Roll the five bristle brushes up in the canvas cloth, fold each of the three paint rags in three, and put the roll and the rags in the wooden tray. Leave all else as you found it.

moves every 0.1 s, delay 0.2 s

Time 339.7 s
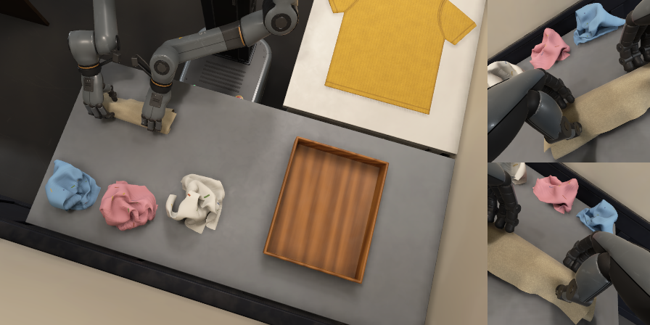C578 R393780354516598493478497403036t517520623i526573624m506573625r485573621e395719470 L426781347482598501523503597036t517480623i526427625m506427625r485427621e525716397

R500498502511500497500i500501500r500499500 L499498498511500497500t499500500
R500499502509500497500t500504500i500499500m500498500r500495500 L500499499509500497500
R500500502507500498500t500509499i500496500m500497499 L500500500507500498500e496496492
R501500502505500499500t501511498i500494499m500497499 L500500501505500499500
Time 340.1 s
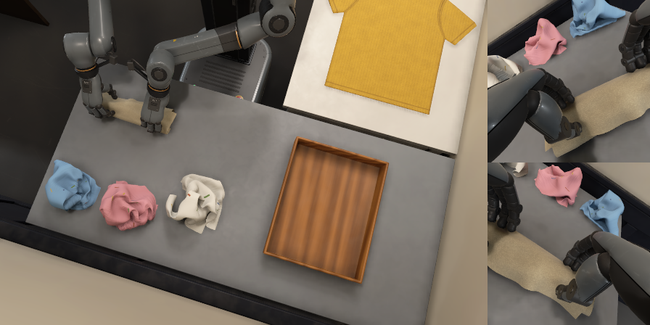C578 R393779356520598506477511403036t517520623i526573624m506573625r485572621e393718466 L426781347486598514523489597036t517479623i526427625m506427625r485427621e523715395

R501501501504500499500t500497500i500501500m500501500r500504500 L501500500504500499500
R500501500503500499500 L500501500504500499500
R500501500502500499500t499492502i500504501 L500501499502500499500
hold
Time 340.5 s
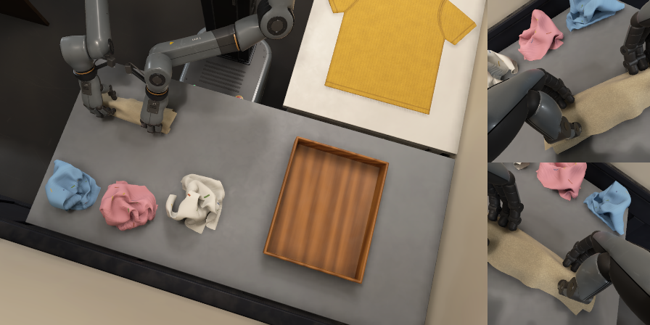C578 R393780357522597513477518404028t517526622i526570624m506571624r485571621e392718463 L426781348488597522523481596036t517479623i526427625m506427625r485427621e522713393

hold
hold
R501498504499500501500 L501498504499500500500
R502496507498500501500 L502497507498500501500
